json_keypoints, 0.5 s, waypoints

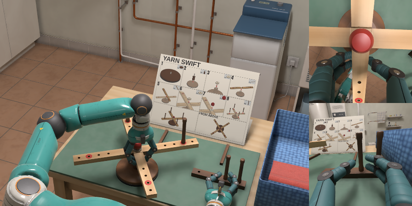R 591 -215 74, 100 3 -1, 3 -100 0, 20, tips 0 -19 145, 12 18 147, -12 18 146. L 529 81 114, 0 1 -100, 54 -84 -1, 27, tips 0 22 145, 12 -23 146, -12 -22 146. Base. Camera -645 -374 1225, 78 27 -57, 34 -94 2
{"right": {"points": [471.3, -219.0, 75.0, 590.6, -195.0, 73.6, 591.8, -235.4, 73.5], "thumb": [0.0, -19.5, 145.1], "index": [11.5, 18.1, 146.5], "middle": [-11.5, 18.1, 146.2]}, "left": {"points": [529.2, 79.1, 233.8, 541.7, 61.0, 113.5, 516.1, 100.7, 114.1], "thumb": [0.0, 21.9, 145.1], "index": [11.5, -22.6, 146.4], "middle": [-11.5, -22.2, 146.4]}, "base": [0.0, 0.0, 0.000]}

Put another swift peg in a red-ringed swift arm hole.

{"right": {"points": [501.4, -218.2, 73.3, 620.7, -194.1, 73.8, 622.0, -234.7, 73.9], "thumb": [0.0, -19.6, 145.0], "index": [11.5, 18.2, 146.5], "middle": [-11.5, 17.5, 146.1]}, "left": {"points": [529.1, 79.1, 233.9, 537.7, 67.3, 113.7, 520.2, 94.4, 114.2], "thumb": [0.0, -10.4, 128.8], "index": [11.5, 6.1, 134.5], "middle": [-11.5, 6.5, 134.3]}}
